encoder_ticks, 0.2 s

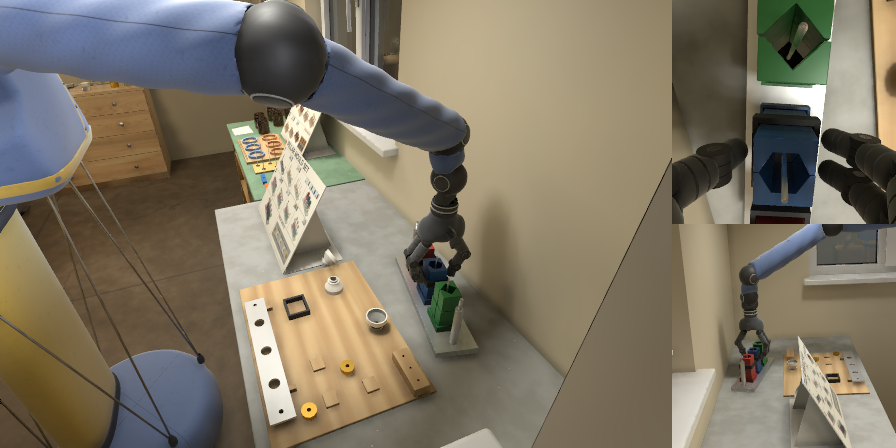R joints 85 33 -118 60 -61 11 -46, 927 -404 844, -1 0 -100, -97 23 1, 63, tips 0 -44 177, 15 42 178, -15 42 178. Torso joints 853. Base. Camera 462 -1011 1471, 27 79 -54, 94 -34 -4
3021,2422,702,2734,1353,2177,1530,63,0,-44,177,15,42,178,-15,42,178,853,0,0,2048

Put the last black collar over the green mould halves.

3032,2429,705,2748,1343,2175,1533,64,0,-44,177,15,43,178,-15,43,178,853,0,0,2048
